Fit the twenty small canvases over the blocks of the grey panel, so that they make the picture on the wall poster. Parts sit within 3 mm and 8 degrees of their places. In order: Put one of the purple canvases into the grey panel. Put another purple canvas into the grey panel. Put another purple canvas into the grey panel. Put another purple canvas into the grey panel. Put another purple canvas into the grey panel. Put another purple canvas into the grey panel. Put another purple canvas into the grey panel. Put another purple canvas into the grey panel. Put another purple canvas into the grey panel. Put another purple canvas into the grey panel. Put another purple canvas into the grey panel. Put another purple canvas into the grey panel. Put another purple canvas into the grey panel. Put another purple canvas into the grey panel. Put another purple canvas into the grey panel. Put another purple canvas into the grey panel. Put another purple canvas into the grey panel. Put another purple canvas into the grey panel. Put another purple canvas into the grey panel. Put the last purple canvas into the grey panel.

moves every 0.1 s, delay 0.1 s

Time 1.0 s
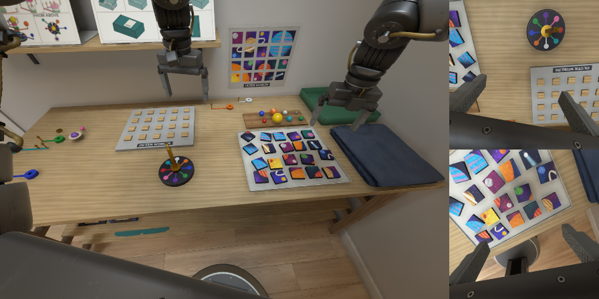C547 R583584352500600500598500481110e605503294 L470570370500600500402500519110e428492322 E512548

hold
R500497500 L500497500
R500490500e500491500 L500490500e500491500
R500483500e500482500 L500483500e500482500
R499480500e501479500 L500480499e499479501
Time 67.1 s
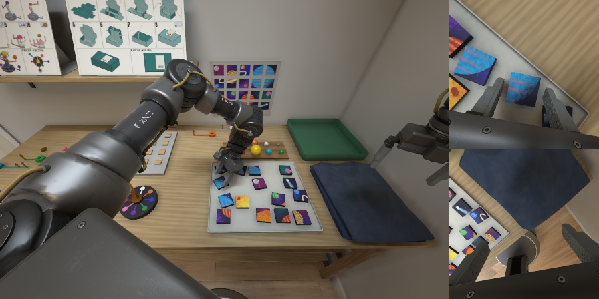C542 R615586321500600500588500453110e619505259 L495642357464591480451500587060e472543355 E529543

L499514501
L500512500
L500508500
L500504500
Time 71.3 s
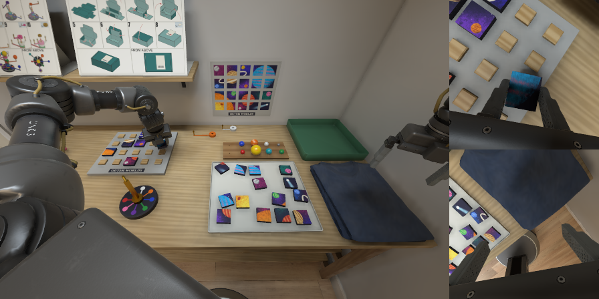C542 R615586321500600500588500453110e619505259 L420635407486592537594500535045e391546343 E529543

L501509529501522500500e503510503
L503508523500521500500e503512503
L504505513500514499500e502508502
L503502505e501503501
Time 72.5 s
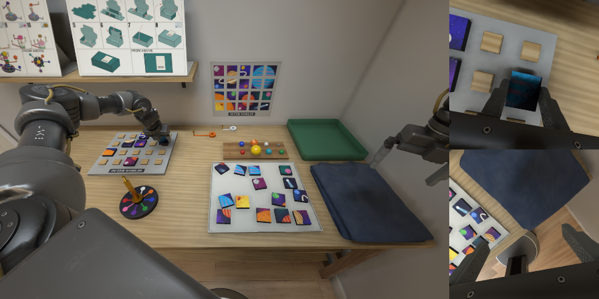C542 R615586321500600500588500453110e619505260 L420642420500591540600500502045e392552344 E529543

L500509500
L499507500500501500512
L499505500
hold
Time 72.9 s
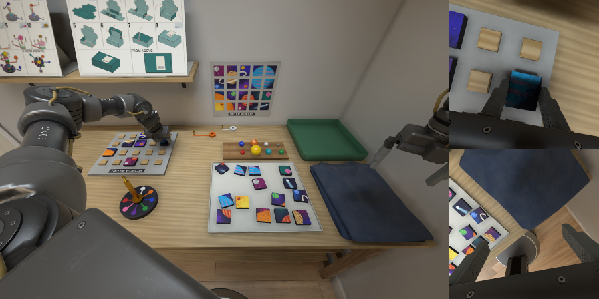C542 R615586321500600500588500453110e619505260 L420644421500591541600500501045e392553344 E529543

L500504500500500500500
L500500500
hold
hold
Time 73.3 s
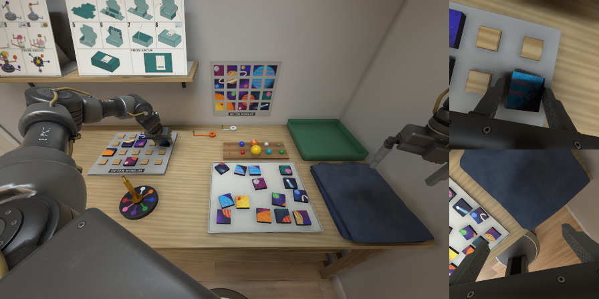C542 R615587321500600500588500453110e619505259 L420645420500591541600500501057e393553344 E529543

hold
hold
L500487500
L503473497500501500504
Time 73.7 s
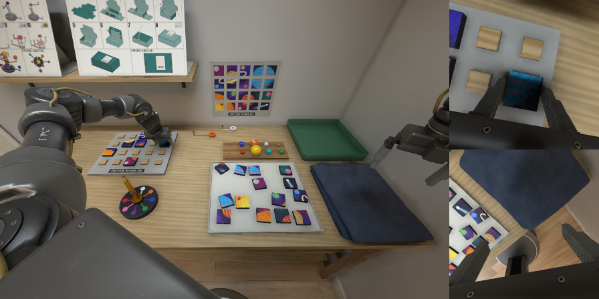C542 R615586321500600500588500453110e619505259 L419645420500591541600500501057e392553344 E529543

L515469487500506500500
L529477475500511500500
L540485467500515500500e492492494
L546488464500516500500e497490497
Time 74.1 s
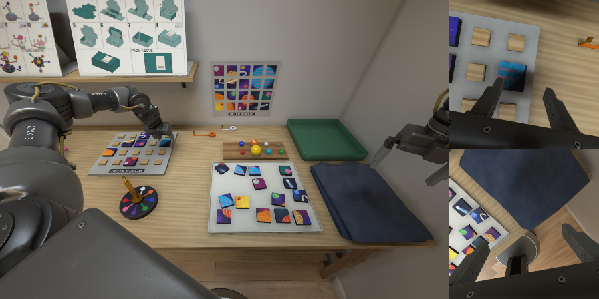C542 R615586321500600500588500453110e619505260 L427634414504591541600500491061e389549341 E529543

L548491464500516500500e501492500
L549493464499515500500
L549495464499515500500
L551496465499516500500
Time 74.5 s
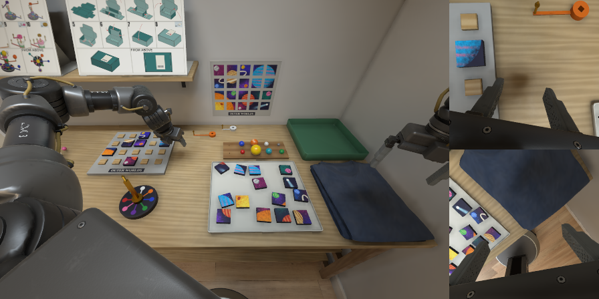C542 R615586321500600500588500453110e619504259 L443631402511591540596500473061e389546341 E529543

L551498466500516500500
L552498467500516500500
L552499469500516499500e526495515
L553499470499516499500e533493517
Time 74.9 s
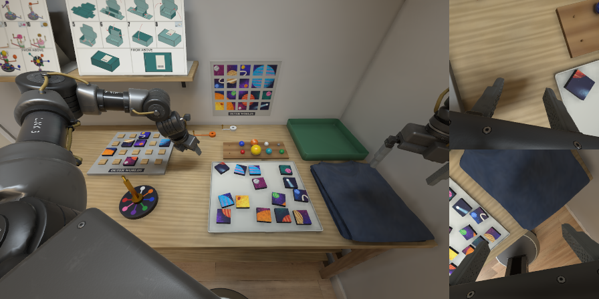C542 R615586321500600500588500453110e619505259 L464629388519591536588501452061e396545346 E529543

L553501470499516500500e536493517
L554501471500515500500
L555502473500515500500
L555502474500515500500
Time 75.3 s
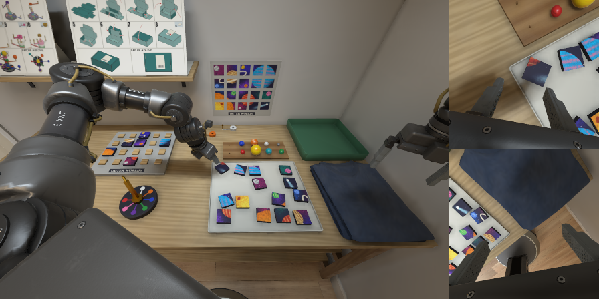C542 R615586321500600500588500453110e619505259 L488630375527591531574500433061e410542352 E529543

L556503476499516500500
L557503478500516499500e547499510
L557504482500516499500
L557505484500515500500
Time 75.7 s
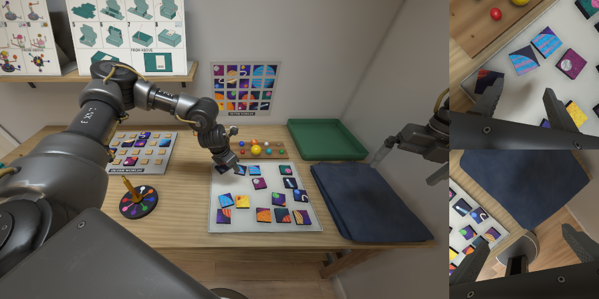C542 R615586321500600500588500453110e619505259 L510631366533591524558500418061e429543358 E529543

L558507487500516500500
L559507491500516500500
L558507496500515500500
L558508501500515499500e548507495
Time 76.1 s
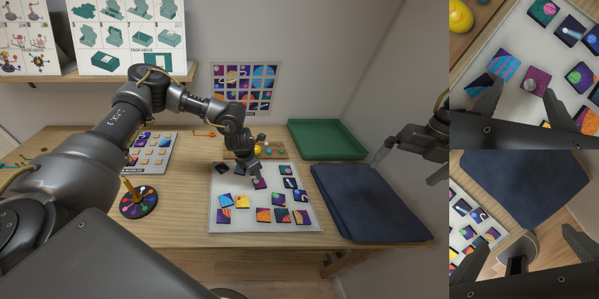C542 R615586321500600500588500453110e619505259 L534634361537592516538500408061e449545359 E529543

L556510507500515499500
L556511514500516500500
L552511521500516500500
L548511527500515499500
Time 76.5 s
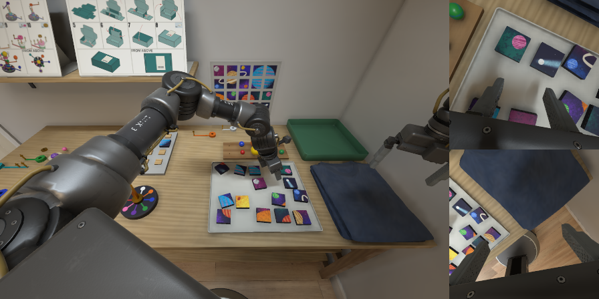C542 R615586321500600500588500453110e619505260 L556638365539592507518500402061e469549357 E529543

L537511528500515499500
L527508525501514499500
L515504517501510500500
hold
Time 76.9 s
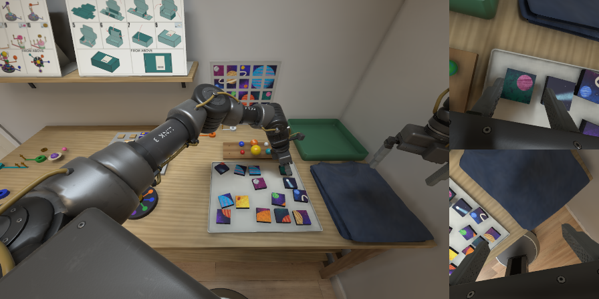C542 R615586321500600500588500453110e619505259 L570642375541591499498499400061e488555349 E529543

hold
hold
hold
hold
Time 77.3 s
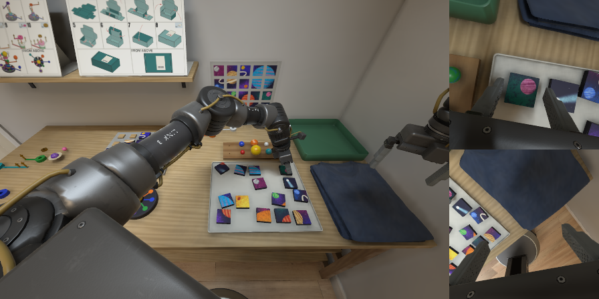C542 R615586321500600500588500453110e619505260 L571642376540591498496500400061e491556348 E529543

L499505500
L498511501
L498514501
L500513501
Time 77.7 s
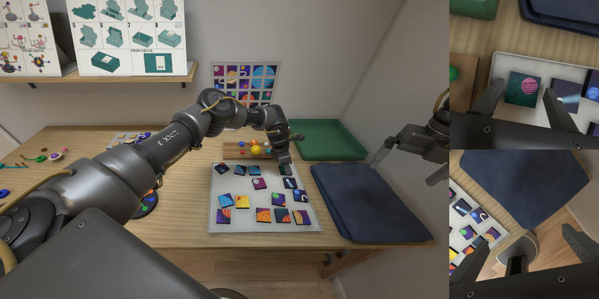C542 R615586321500600500588500453110e619505260 L570645376540591498496500400061e491557348 E529543

L500509500
L500507499
hold
hold
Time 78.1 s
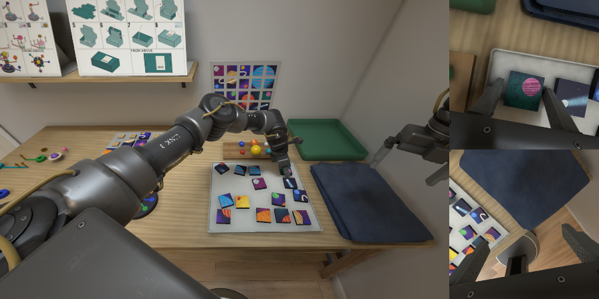C542 R615586321500600500588500453110e619505260 L570649376540591498496500400061e491560347 E529543

hold
L500500500500500500482
hold
hold
hold
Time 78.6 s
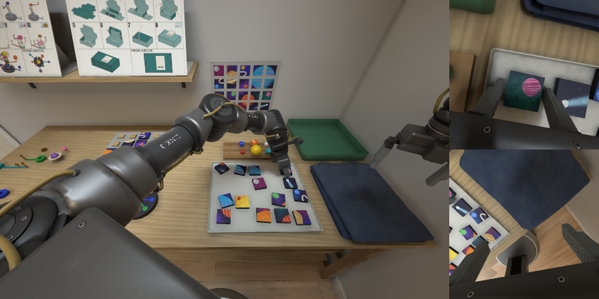C542 R615586321500600500588500453110e619505260 L570649376540591498496500400052e492560347 E529543

hold
hold
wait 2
L499486500500500500497
L497474498500499500500
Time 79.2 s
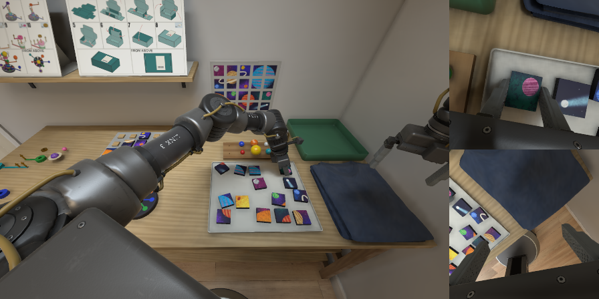C542 R615586321500600500588500453110e619505260 L570649376540591498496500400045e492560347 E529543

L485471489500494500500
L469479476500488500500
L455483473500484500500
L447485476500483499500e444482518
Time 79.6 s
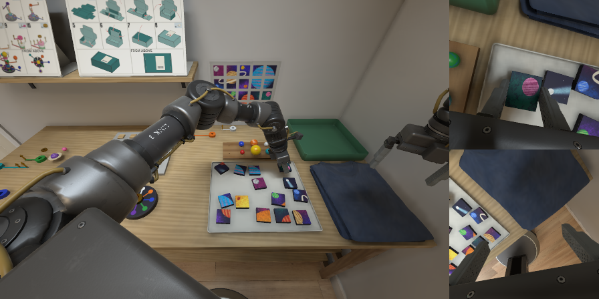C542 R615587321500600500588500453110e619505260 L564640372540592502504500400045e481552353 E529543

L443488482500483500500e444485514
L440490486499483500500e446488510
L440492491499484500500e447492507
L438494495499484500500
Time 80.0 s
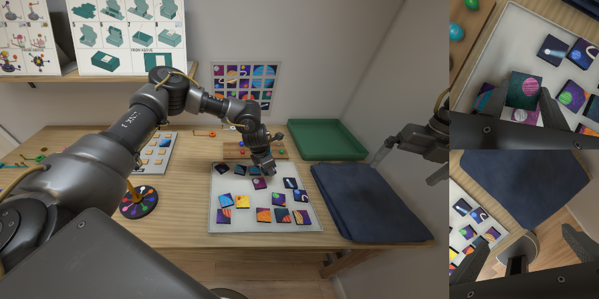C542 R615586321500600500588500453110e619505259 L543634364540591512527501404045e459546358 E529543

L437495499499483501500
L437497501499483501500
L437497503500483501500
L438497506500483500500
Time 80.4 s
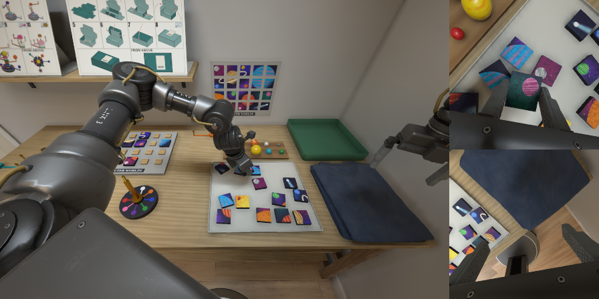C542 R615586321500600500588500453110e619505259 L522632363537591519546500411045e438544359 E529543

L437498508500483500500e447497489
L437500510499483501500e447497486
L438500512499483501500e448499483
L439501514500483501500e448503480
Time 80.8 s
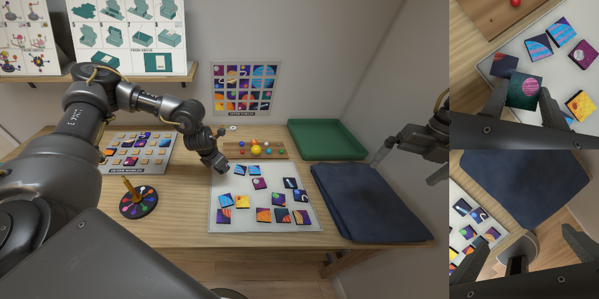C542 R615586321500600500588500453110e619505259 L494630366531591528567500426045e416543355 E529543

L439501516500483500500e449506477
L441502517500484500500e454506476
L440503520500483500500
L441504522500483501500
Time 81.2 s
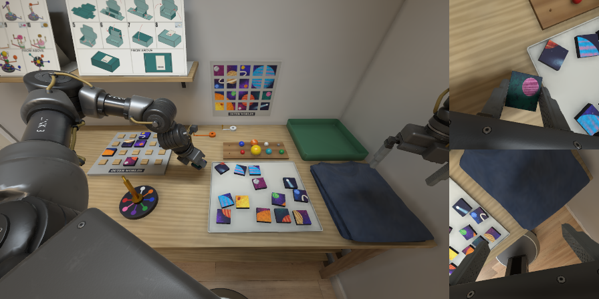C542 R615586321500600500588500453110e619505259 L469631372524591533583499444045e396545346 E529543

L442505525500483501500
L444506527500484501500
L446507530500484500500
L447509533500483500500
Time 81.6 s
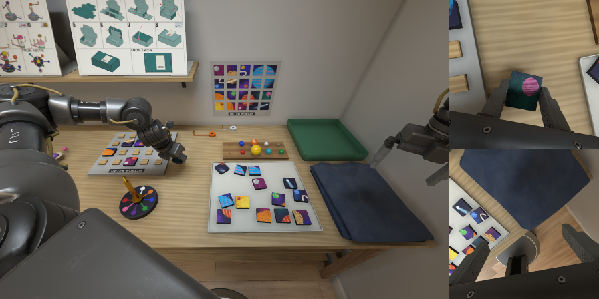C542 R615586321500600500588500453110e619505260 L449633380516591537592500461045e382549335 E529543

L451511536501483500500e493502493
L456512539501483501500
L465511538501483501500
L475510532500484500500
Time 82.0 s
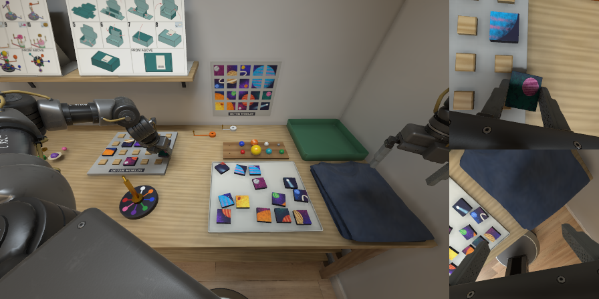C542 R615586321500600500588500453110e619505260 L427637395506591540599500486045e378550332 E529543

L487506519500490500500
hold
hold
L500499499
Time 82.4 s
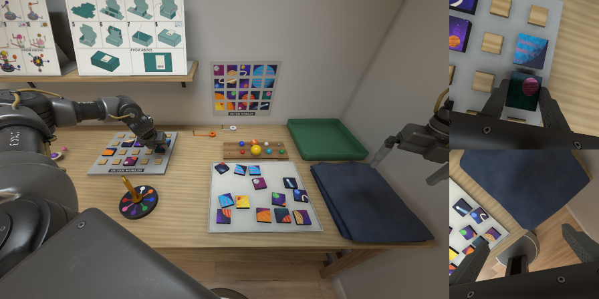C542 R615586321500600500588500453110e619505259 L419640404500592540600500501045e381551335 E529543

hold
L501501500
L501503500
L501506499
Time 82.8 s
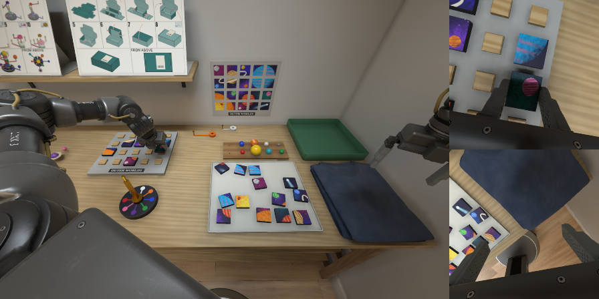C542 R615586321500600500588500453110e619505259 L419640404500591540600500501045e381551335 E529543

L500508499
L501508500
L501508501
L500506500500500500511
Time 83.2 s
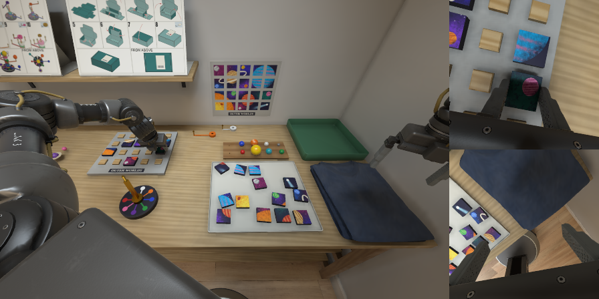C542 R615586321500600500588500453110e619505260 L420642403500591540600500501045e382552336 E529543

hold
L500503499500500500500
hold
hold
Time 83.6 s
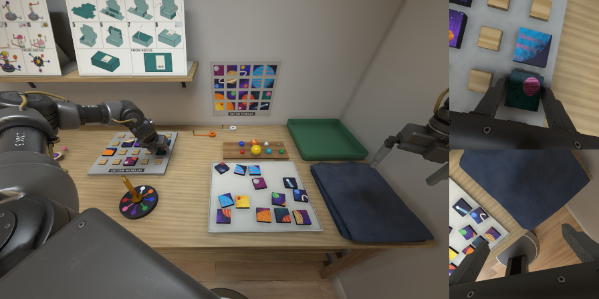C542 R615586321500600500588500453110e619505259 L420644404500591541600500501056e382552336 E529543

hold
hold
hold
L500487500
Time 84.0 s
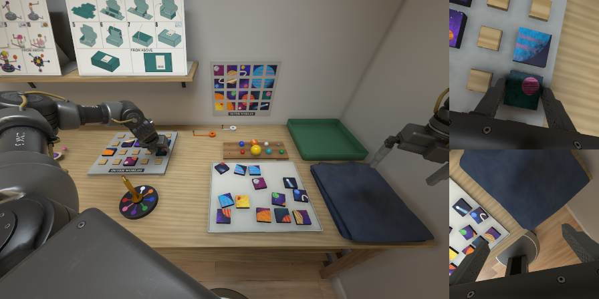C542 R615586321500600500588500453110e619505260 L420644403499591541600500501056e382552336 E529543

L502473498500499500504
L514467488497495500500
L526472476494491500500
L539479468492489500500
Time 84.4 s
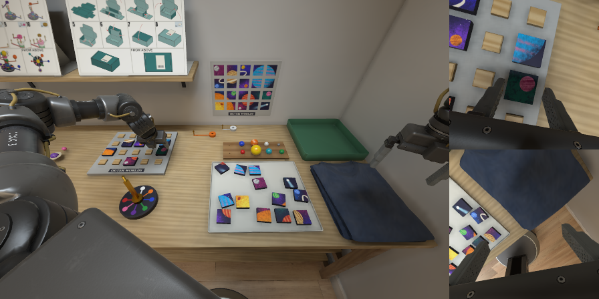C542 R615586321500600500588500453110e619505259 L420638403499591541600500502058e381550335 E529543

L545487464492488500500e528485521
L549493464492488499500e537484525
L550497465492488499500
L552501467492488498500e545487525
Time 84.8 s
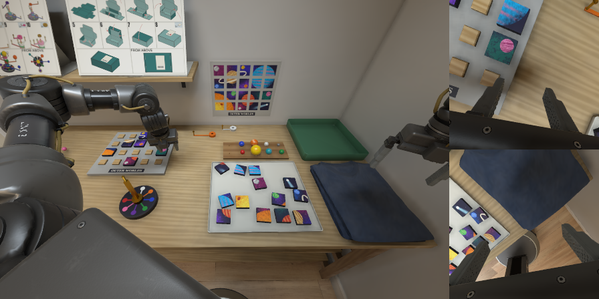C542 R615586321500600500588500453110e619505259 L438630389494595530598500519060e391544342 E529543

L555503468492488498500e552486525
L555506473492488498500e552489522
L556509477492488497500e552496519
L557512483492488497500e551503516
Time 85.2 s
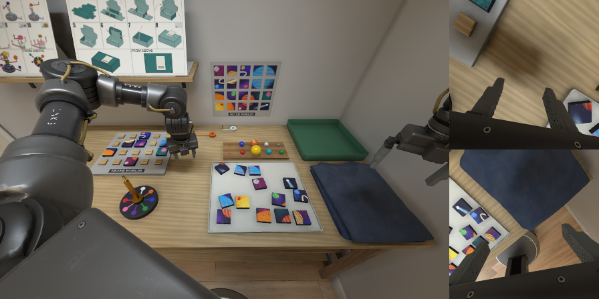C542 R615586321500600500588500453110e619505260 L459631377493598519594500535060e411540352 E529543

L559514489493489496500
L557517499493489496500
L554519508493488496500
L544519515494488496500
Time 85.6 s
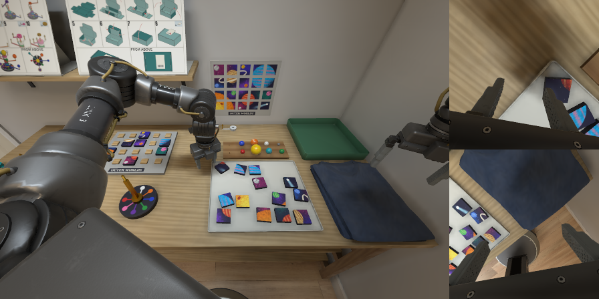C542 R615585321500600500588500453110e619504259 L482636372495600508587500550060e431542358 E529543

L532516518495489496500
L517509513497493497500
hold
L500500501500500499500
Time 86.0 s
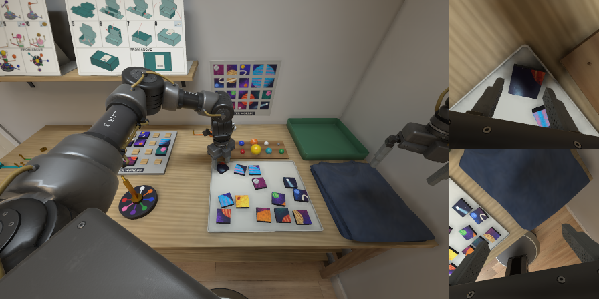C542 R615586321500600500588500453110e619504259 L496642378499600500579501562060e444548359 E529543

hold
L500500500
L500503500
L499508500
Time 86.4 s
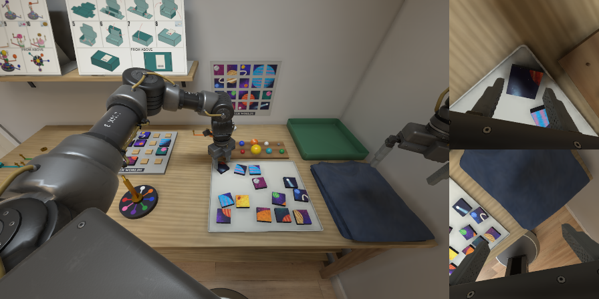C542 R615585321500600500588500453110e619504259 L496642379500600500579500562060e444548360 E529543

L498512500
L499513500
L500511500
L500508500
